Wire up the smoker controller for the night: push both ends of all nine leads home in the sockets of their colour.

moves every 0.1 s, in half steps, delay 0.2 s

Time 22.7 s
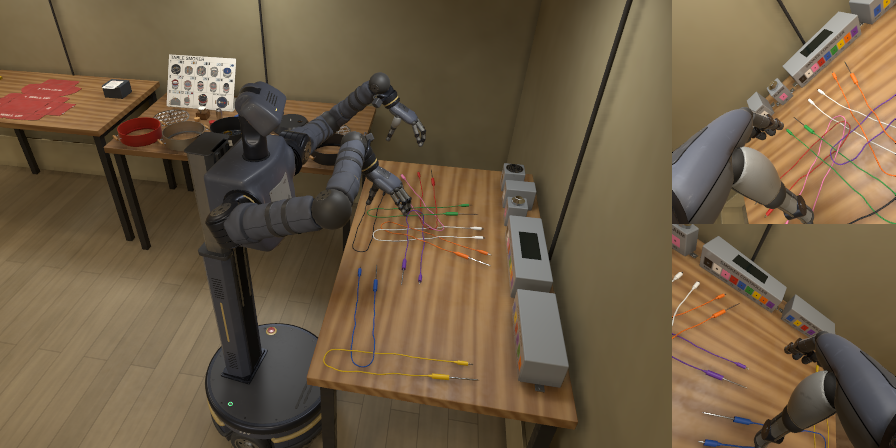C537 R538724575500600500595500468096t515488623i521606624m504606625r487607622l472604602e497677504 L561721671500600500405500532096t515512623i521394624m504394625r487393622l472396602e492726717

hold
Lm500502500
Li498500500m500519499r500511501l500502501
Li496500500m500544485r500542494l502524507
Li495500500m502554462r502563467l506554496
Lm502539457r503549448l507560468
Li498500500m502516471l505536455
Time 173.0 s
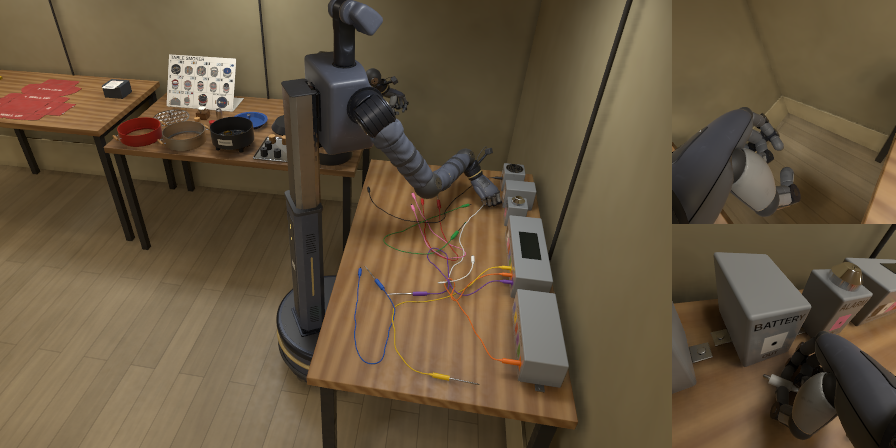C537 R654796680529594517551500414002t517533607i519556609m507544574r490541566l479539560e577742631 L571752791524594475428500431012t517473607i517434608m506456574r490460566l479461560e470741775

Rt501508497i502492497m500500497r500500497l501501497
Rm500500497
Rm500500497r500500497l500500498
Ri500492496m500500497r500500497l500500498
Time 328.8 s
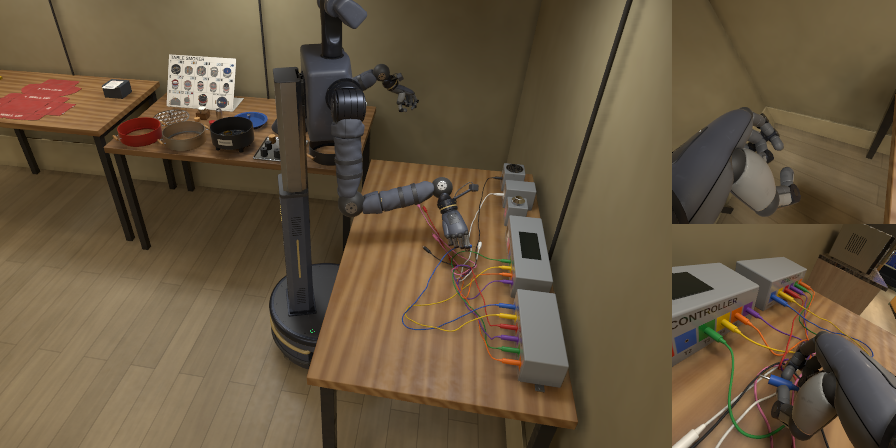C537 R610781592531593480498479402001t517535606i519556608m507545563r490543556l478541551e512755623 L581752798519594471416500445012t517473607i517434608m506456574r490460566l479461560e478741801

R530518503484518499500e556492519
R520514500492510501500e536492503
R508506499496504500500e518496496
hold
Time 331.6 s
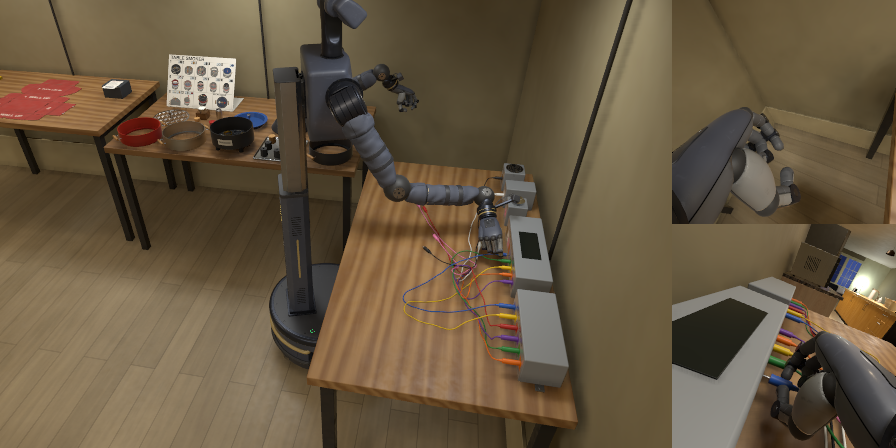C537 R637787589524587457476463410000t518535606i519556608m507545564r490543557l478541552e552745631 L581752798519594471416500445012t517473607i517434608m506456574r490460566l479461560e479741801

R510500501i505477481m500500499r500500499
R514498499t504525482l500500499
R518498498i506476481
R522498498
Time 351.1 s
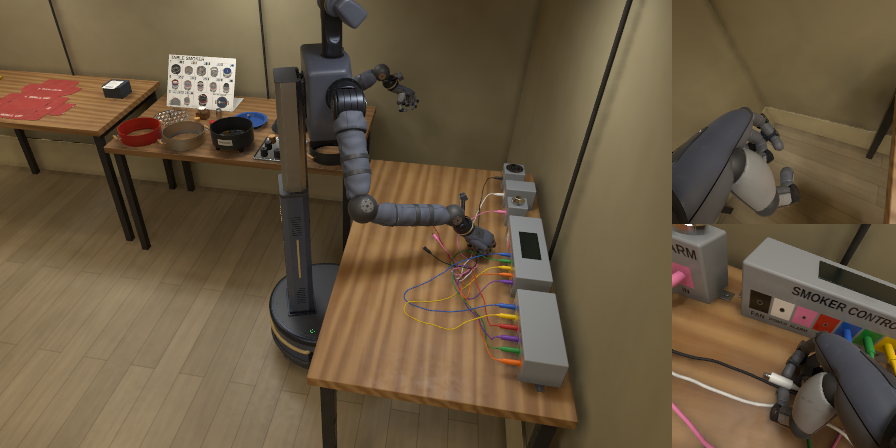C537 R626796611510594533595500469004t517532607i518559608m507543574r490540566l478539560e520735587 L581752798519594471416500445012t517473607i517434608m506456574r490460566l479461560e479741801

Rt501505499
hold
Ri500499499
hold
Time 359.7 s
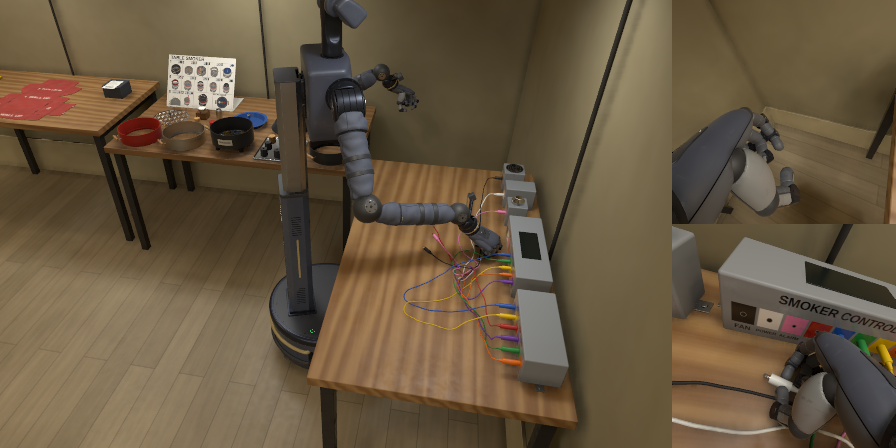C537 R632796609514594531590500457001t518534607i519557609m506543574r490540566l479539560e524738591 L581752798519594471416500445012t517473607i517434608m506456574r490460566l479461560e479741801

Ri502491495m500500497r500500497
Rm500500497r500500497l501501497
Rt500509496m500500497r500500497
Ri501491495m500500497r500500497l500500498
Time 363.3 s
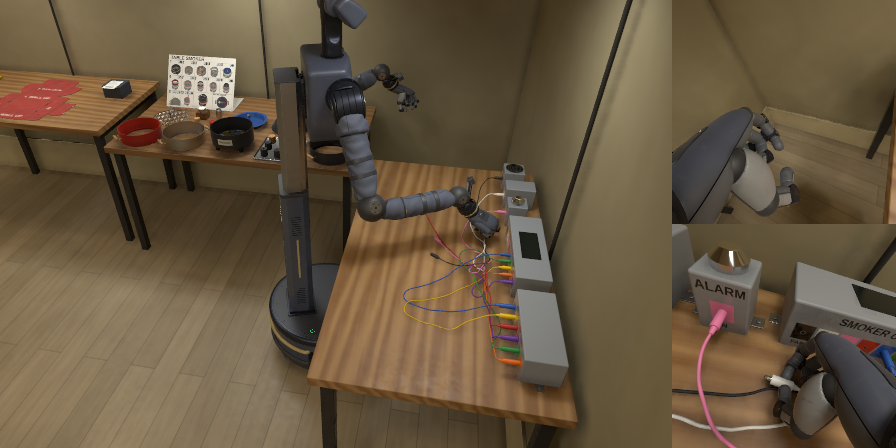C537 R635793630514594531591500459000t515536606i519556609m506545563r490543556l478541551e528744602 L581751797519594471416500445012t517473607i517434608m506456574r490460566l479461560e479741801

R498498524502494500500
R498498524502494500500
R498498524
R498498524500496500500
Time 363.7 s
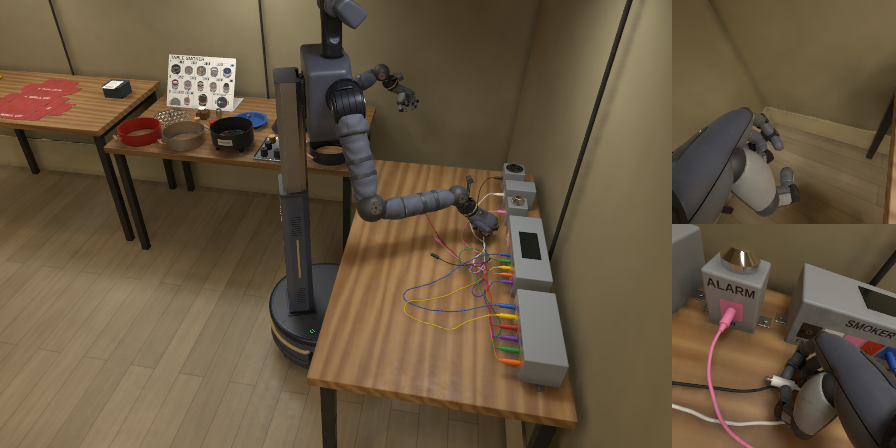C537 R634793632513594531592500462000t514536606i519556609m506545563r490543556l478541551e528744602 L581751798519594471416500445012t517473607i517434608m506456574r490460566l479461560e478741801

R498498526500494500500
R498498526502494498500
R499498528502494498500
R502500502500502500500
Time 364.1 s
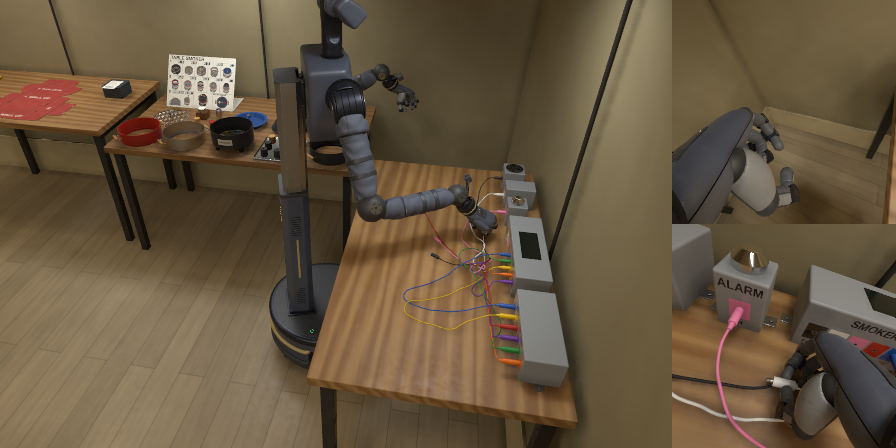C537 R633793634512594532593500464000t513537606i519556609m506545563r490543556l478541551e528744602 L581751797519594471416500445012t517473607i517434608m506456574r490460566l479461560e478741801

hold
R503500508
hold
hold
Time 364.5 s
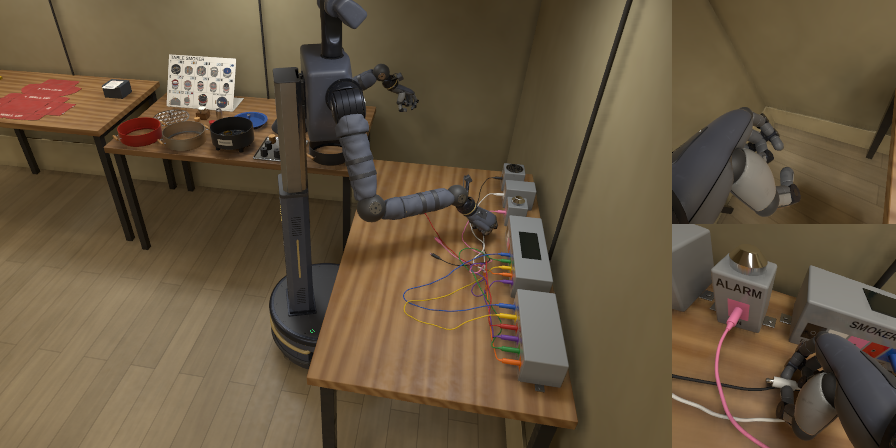C537 R634793633512594532593500464000t513537606i519555609m506545563r490543556l478541551e528744601 L581751798519594471416500445012t517473607i517434608m506456574r490460566l479461560e478741801

hold
hold
Rt509523484
R501498510t509521486i505479485
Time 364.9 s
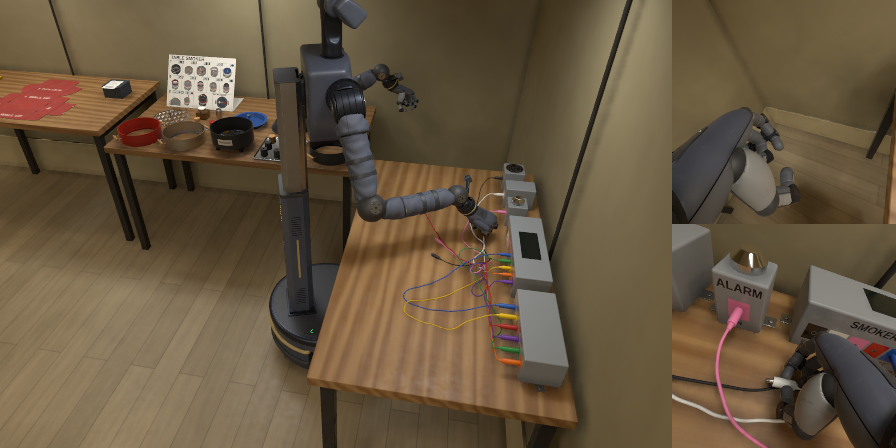C537 R634793633512594532593500464000t513537606i519555609m506545563r490543556l478541551e528744602 L581751798519594471416500445012t517473607i517434608m506456574r490460566l479461560e478741801

R498496504t509518489i504482488m500501499
R492496497500494500500t508516491i503484490
R479494490500490500500t507514492i503486491
R466496483500486500500t506513493i503487492
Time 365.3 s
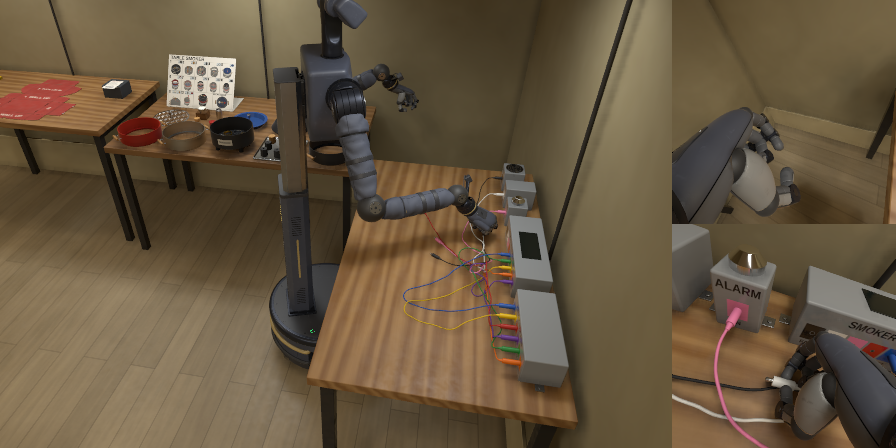C537 R633792632512594532594500465000t514536606i519555609m506545563r490543556l478541551e528744601 L581752798519594471416500445012t517473607i517434608m506456574r490460566l479461560e478741801

R456500480502484500500t505512494i502488493
R452508478502484500500t504511494
R460514484500486500500i502489494 L500500498
R471518491500488500500t502510495
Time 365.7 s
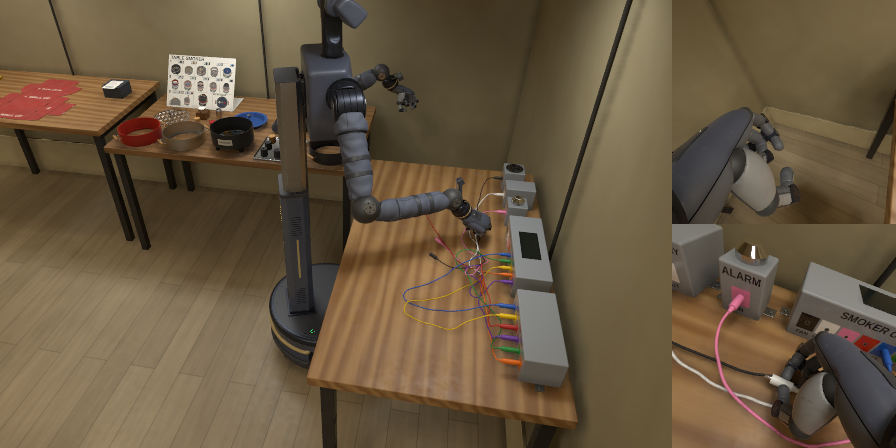C537 R625792629509594534597500475000t518535606i519555609m506546562r490543556l478541551e522740593 L581752798519594471416500445012t517473607i517434608m506456574r490460566l479461560e478741801

R484516496500492500500 L502500500
R492512497500496500500i502490494
R498506498t501510495i502489494
R500502500
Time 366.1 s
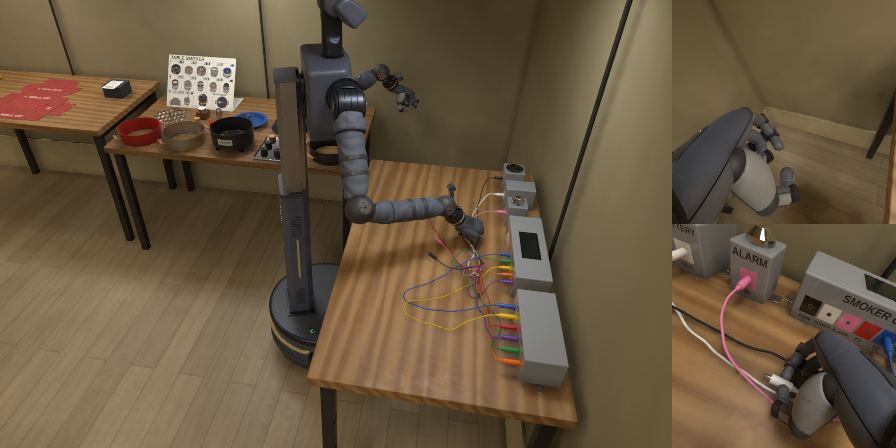C537 R620795627506594534598500482000t518535606i519555609m506546562r490543556l478541551e518737588 L581752798519594471416500445012t517473607i517434608m506456574r490460566l479461560e478741801

hold
Rt501510495i495491494
L500500500
hold
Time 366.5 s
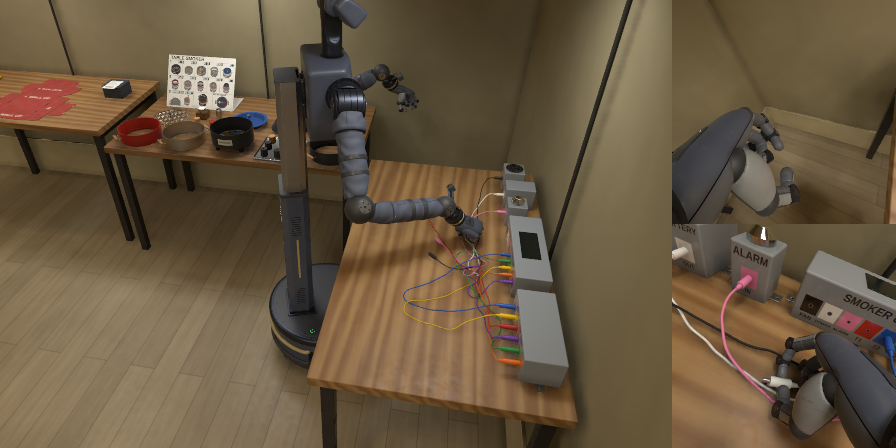C537 R620795627506594534598500483000t517535607i525554609m506546562r490543556l478541551e518736588 L581752798519594471416500445012t517473607i517434608m506456574r490460566l479461560e479741801

R500502500
Ri502490494m500499501
Rt501504497i501496496m500500502r500499502l500500501
R500502502t501497500i500506499m500500505r500498506l501498506
R500502500t500491501i499512499m500499510l501498507
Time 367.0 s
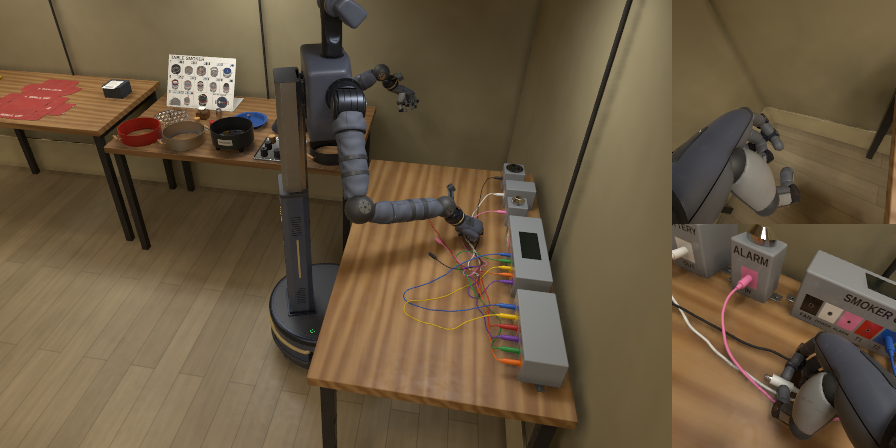C537 R620796627506594534598500483000t517535606i518555609m506545562r490543556l478541551e518737588 L581752798519594471416500445012t517473607i517434608m506456574r490460566l479461560e478741801

Rt500490502i498512499m500499506
Rt500490502i499507500m500500505r500500502l500500503
R500502502t500493501m500500503r500500502
R500502500r500500502
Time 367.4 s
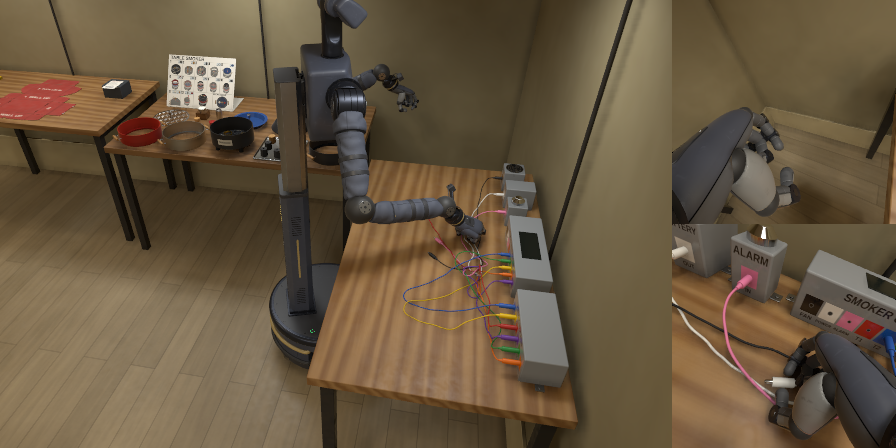C537 R620796627506594534598500483011t517529606i517566607m506544571r490541562l479539558e518737588 L581752798519594471416500445012t517473607i517434608m506456574r490460566l479461560e478741801

R498500500r500500502
R498494498t499498501r500500502
R498480498
R498458496500502504500t499501500
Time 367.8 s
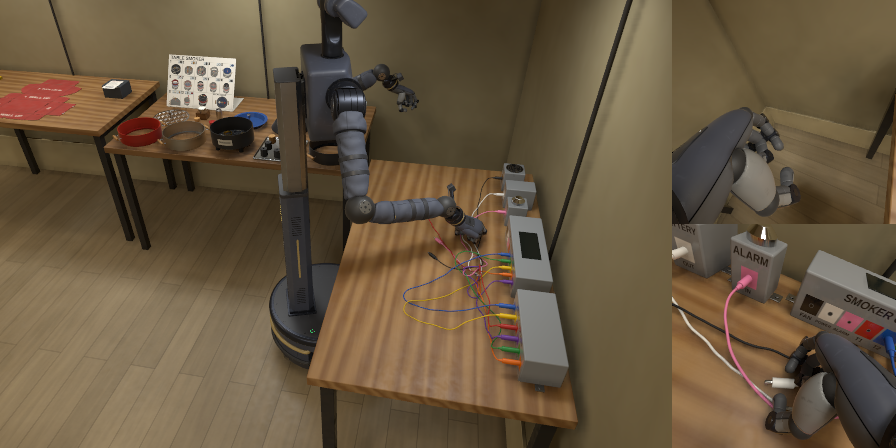C537 R620796627506594534598500483017t518524606i517569608m506544574r490541564l479539559e518737588 L581752798519594471416500445012t517473607i517434608m506456574r490460566l479461560e478741801

R491440491501508512500t500502499
R473428470504520522500t500503499
R451430450509530531500
R431452432511532535500 L498498500
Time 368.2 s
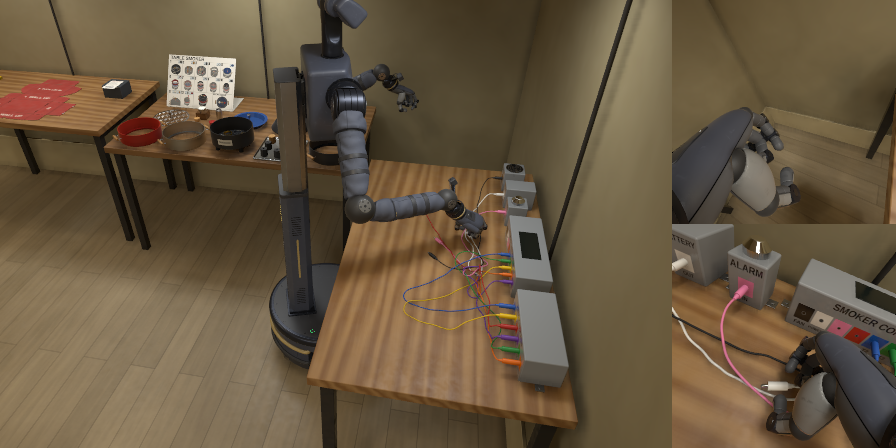C537 R618787626503594534598504480017t517524607i517569608m506544574r490541566l479539559e518734585 L581752798519594471416500445012t517473607i517434608m506456574r490460566l479461560e478741801

R420478421513532535500
R418496415517534535500
R422506413519534534500
R434516420517528531500
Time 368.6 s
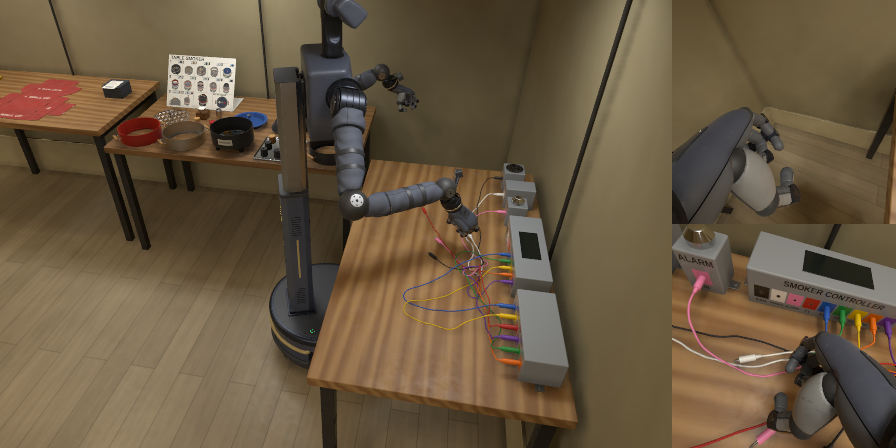C537 R604776612490590543586529459016t517526606i517569608m506544574r490541566l479539559e510723576 L581752798519594471416500445012t517473607i517434608m506456574r490460566l479461560e478741801

R447520431514524523500
R463518447512518517500
R475514464507512511500
R486508481
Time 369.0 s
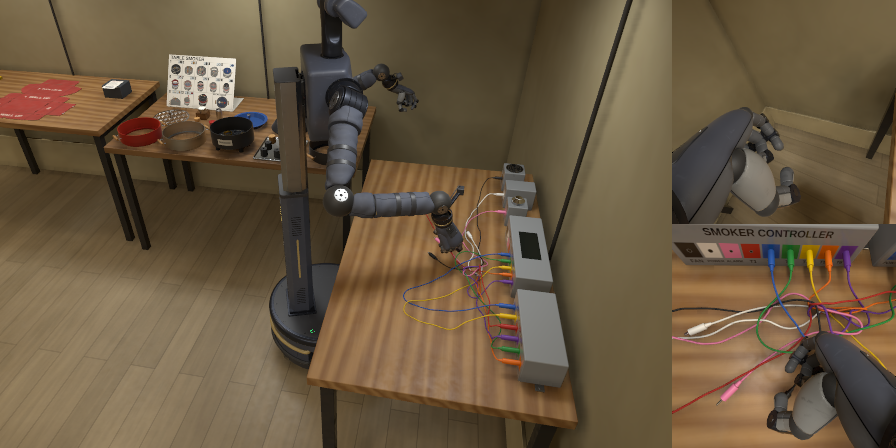C537 R589779596483580557567552447015t517526606i517569608m506544574r490541566l479539559e500718572 L581752798519594471416500445012t517473607i517434608m506456574r490460566l479461560e478741801

hold
R500500500500500500500
hold
R500498504500498500500t500501500
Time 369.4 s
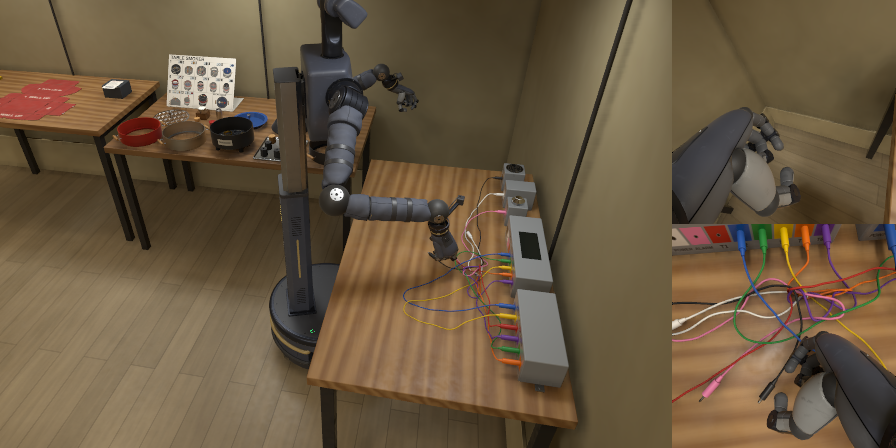C537 R585780591482577561561557445015t517526606i517569608m506544574r490541566l479539559e498717572 L581752798519594471416500445012t517473607i517434608m506456574r490460566l479461560e478741801

R500490520498494496500t501505499i501494498m500500499r500500499l500500499 L500500500
R502478538495486492500t500502500i500497500m500500501r500499500l500499500
R500470564491476487500t501507498i501493497m500500499r500500499l500500499
R500468588488468483500t500498501i500500501m500500501r500500501l500500501
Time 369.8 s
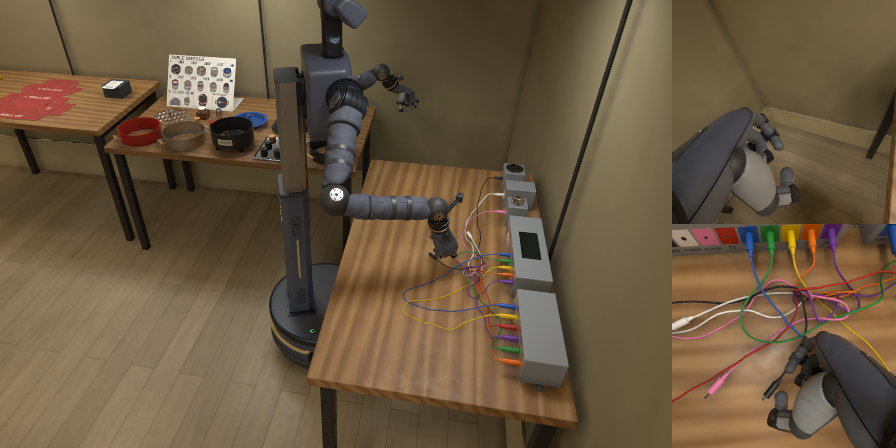C537 R585779594482578559564555447011t517529606i518565607m506544573r490541565l478539559e498717572 L581752798519594471416500445012t517473607i517434608m506456574r490460566l479461560e478741801

R500474610488462477500t500498501i500502501
R501482624487456473500
R498494629489454471500
R498506629493456469500
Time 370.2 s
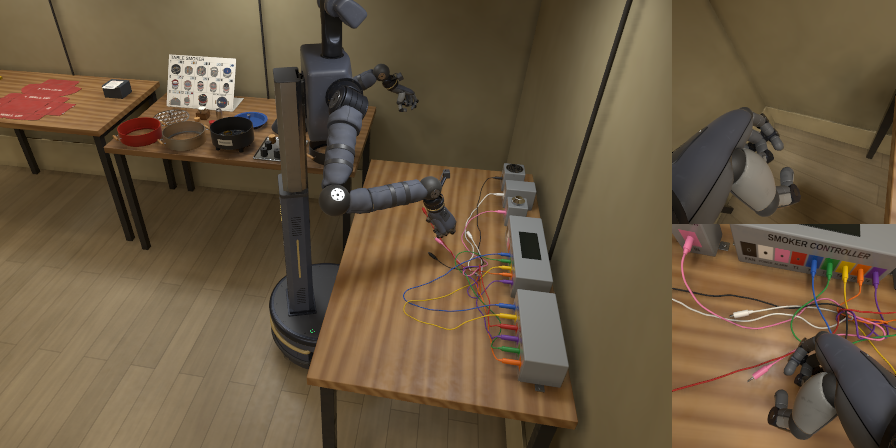C537 R586773615480586546584540462011t517528606i518565607m506544574r490540566l478539560e498717573 L581752798519594471416500445012t517473607i517434608m506456574r490460566l479461560e478741801

R498524627497456468500
R499536619499456470500
R499546597502460474500
R499550572502468478500
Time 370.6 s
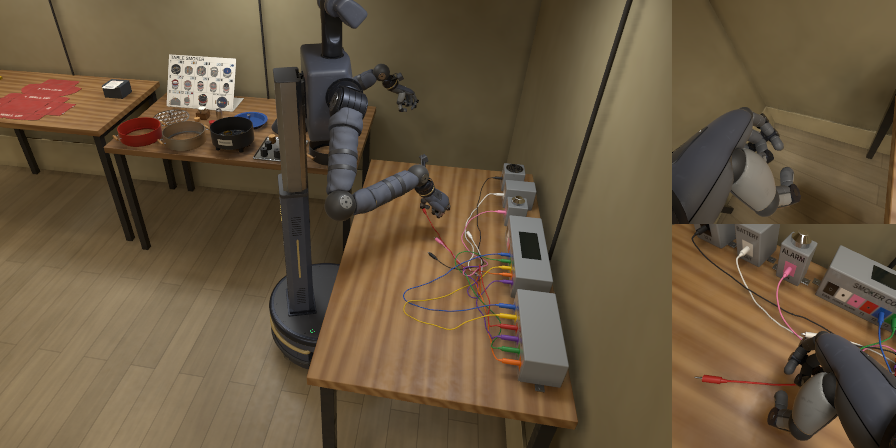C537 R586776642487593535598517492012t517528606i518566608m506544574r490540566l478539560e502726578 L581752798519594471416500445012t517473607i517434608m506456574r490460566l479461560e478741801

R498548544503478484500
R498540522503486490500
R499524508501494494500
hold
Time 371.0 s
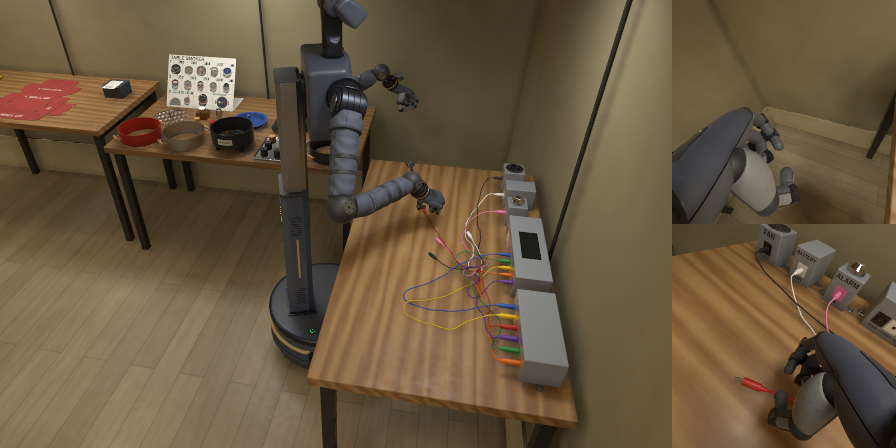C537 R586786657493594534599502514012t517528606i518566608m506544574r490540566l478539560e503734585 L581752798519594471416500445012t517473607i517434608m506456574r490460566l479461560e478741801

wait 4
R500500498
hold
R500500498
hold
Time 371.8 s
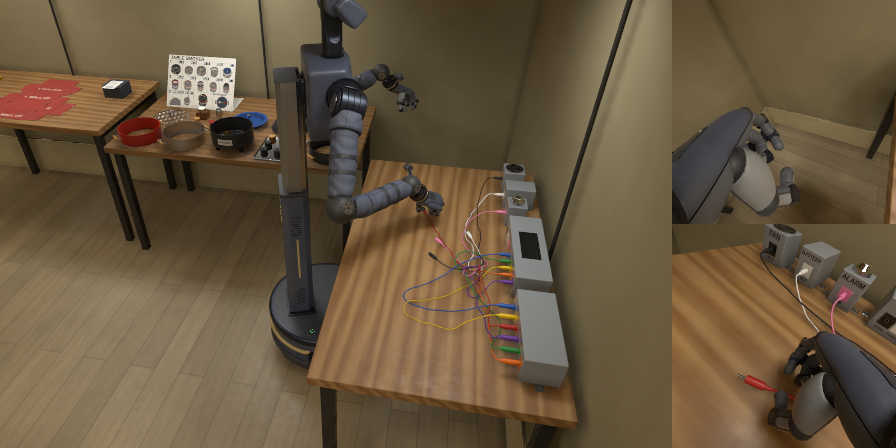C537 R586788657495594534599500516012t517528606i518566608m506544574r490540566l478539560e502734586 L581752798519594471416500445012t517473607i517434608m506456574r490460566l479461560e478741801

hold
R497504514
R495512529
R493528533
R493538531498502500500
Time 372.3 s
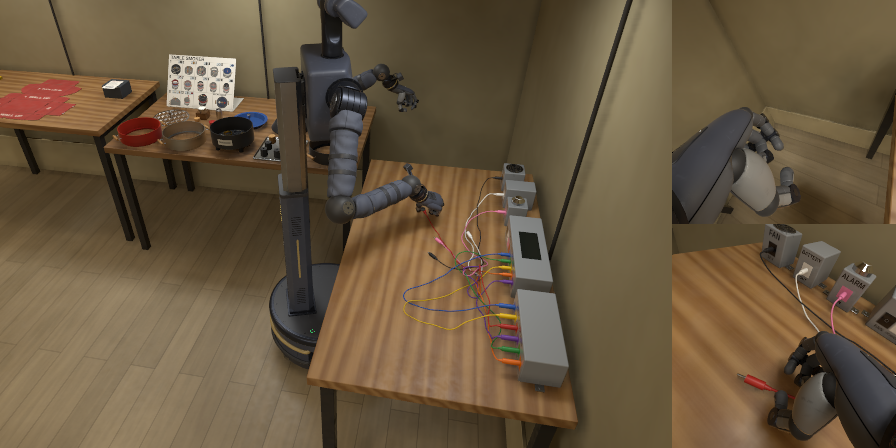C537 R586789658495594534599500516012t517528606i518566608m506544574r490540566l478539560e502735586 L581752798519594471416500445012t517473607i517434608m506456574r490460566l479461560e478741801

R496532518
R499520506
R498510500
hold
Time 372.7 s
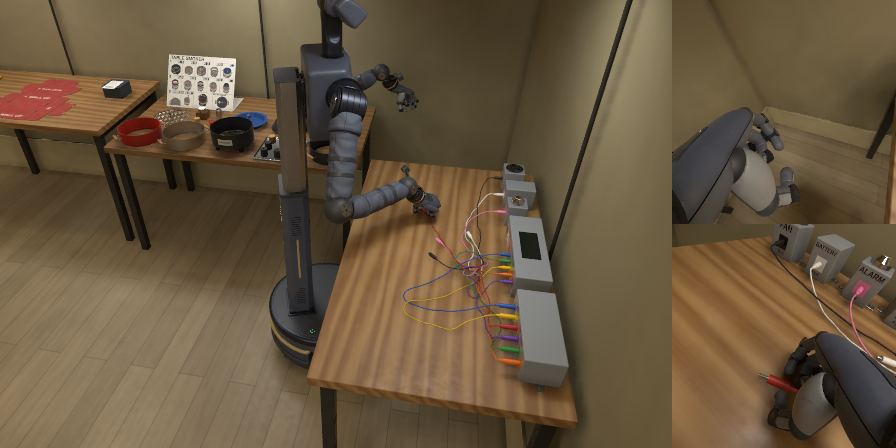C537 R584795664495594533599500515012t517528606i518566608m506544574r490540566l478539560e501741593 L581752798519594471416500445012t517473607i517434608m506456574r490460566l479461560e478741801

hold
R500502500
Rt500504500i500496500
Ri500495500
hold
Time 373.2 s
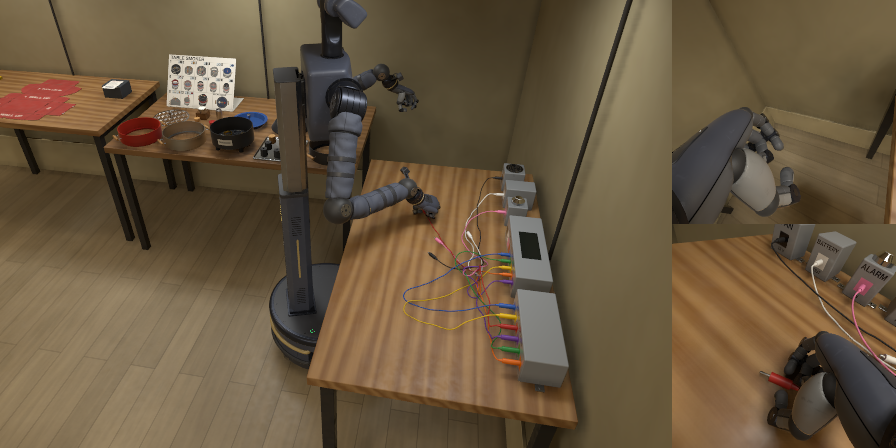C537 R584796664495594533599500515011t518528606i518566608m506544574r490540566l478539560e500741594 L581752798519594471416500445012t517473607i517434608m506456574r490460566l479461560e478741801

Rt500502500i501495500
hold
Rt499502500i500495500
Rt499503500i500495500
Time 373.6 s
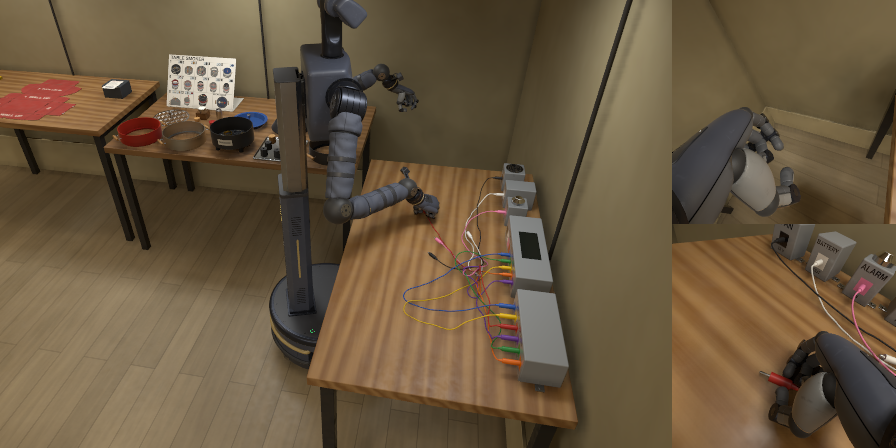C537 R584796664495594533599500515004t518533606i518560608m506544574r490540566l478539560e500741594 L581752798519594471416500445012t517473607i517434608m506456574r490460566l479461560e478741801

Rt500502500i500501500
Rt500501499i500498499m500500499r500500499l501500499
Rt501504497i501495497m500500497r500500497l501500497
Rt501507497i502492496
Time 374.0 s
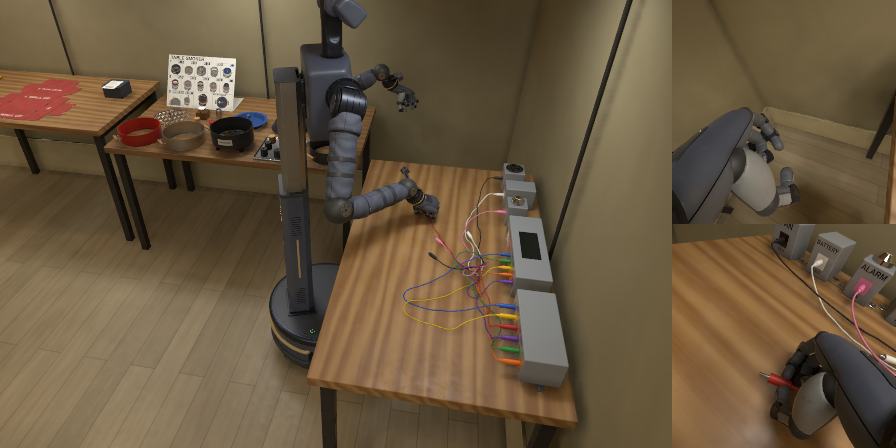C537 R584796664495594533599500515002t518534606i518558608m506544574r490540566l478539560e500741594 L581752798519594471416500445012t517473607i517434608m506456574r490460566l479461560e478741801

Rt500505498i501494497m500500497r500500497l501500497
Rt500503499i500496499m500500497r500500497
Ri500497499m500500497r500500497l500500498
Rm500500497r500500497l500500498
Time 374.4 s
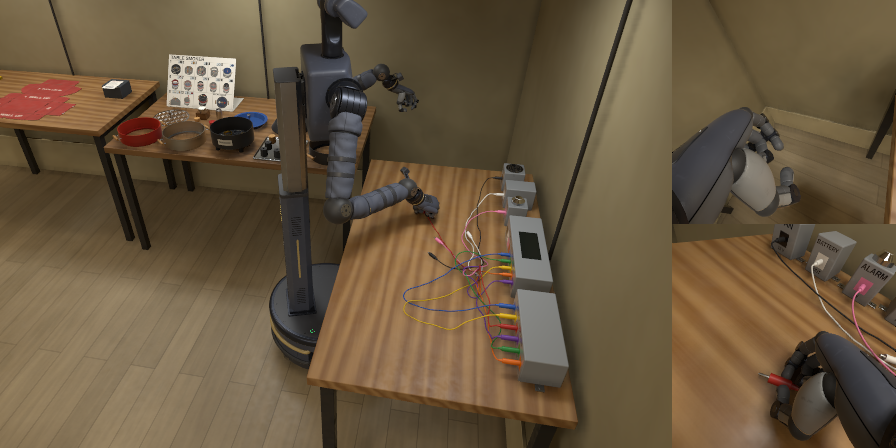C537 R584796664495594533599500515000t518535605i519556607m506544571r490540562l479539556e500741594 L581752798519594471416500445012t517473607i517434608m506456574r490460566l479461560e478741801

R500500500t500505498i501495498m500500497r500500497l500500498
R500494500t500503499i500497499m500500497l500501498
R502484498500502502500m500500497r500501498
R505466491500512504500l500501499
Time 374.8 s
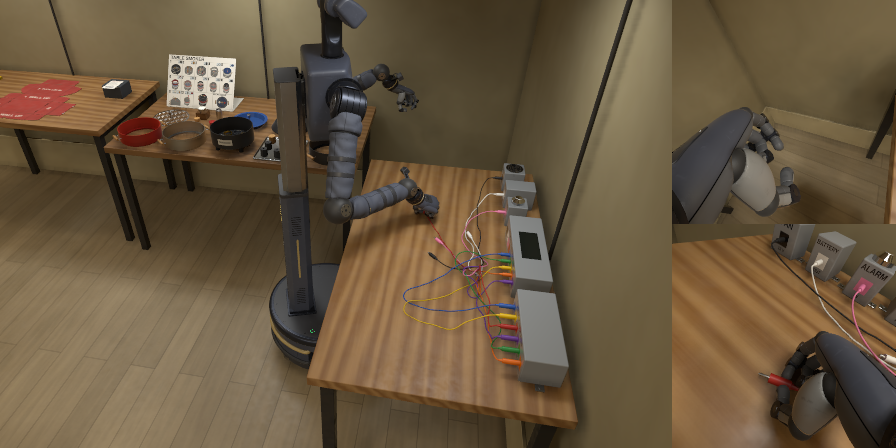C537 R584796664495594533599500515001t518535606i519556608m506544567r490540559l479539554e500741594 L581752798519594471416500445012t517473607i517434608m506456574r490460566l479461560e478741801

R510450483501522506500i501496498r500502499l500501499
R517444466501536508500e491506509
R525444449499548510500
R532452435499554510500
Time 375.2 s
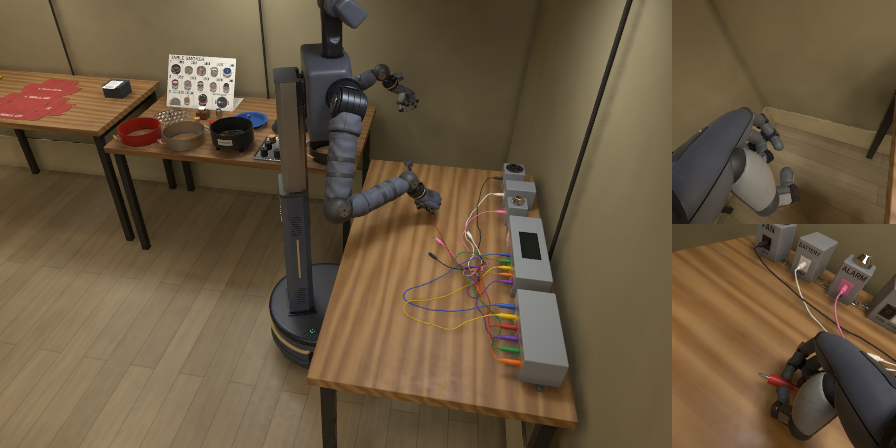C537 R586788661496594534600504503001t518534606i519557608m507544564r490542557l478541552e499741594 L581752798519594471416500445012t517473607i517434608m506456574r490460566l479461560e478741801

R538462428501556508500t501504498i501495497m500501499r499501499
R539474426500556504500t501505498i501494497
R539482424498556500500t501506497l500501499
R537490426496556496500t501507496i501493496m500500499
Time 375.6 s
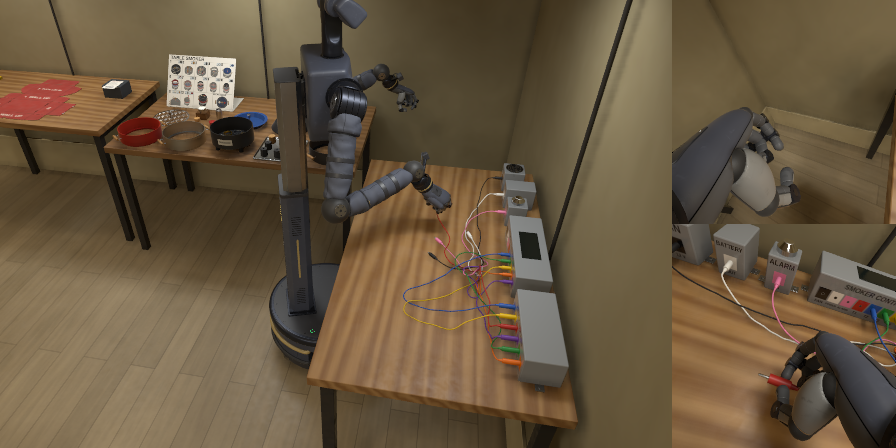C537 R593778647504594535592510462001t518534606i519556608m506545564r490543557l478541552e499744599 L581752798519594471416500445012t517473607i517434608m506456574r490460566l479461560e478741801

R536494430491556493500t501508496
R534498433489556491500e518522543
R534502437485556491500t501508497i502492496e526520544
R533506441481554492500e532520547
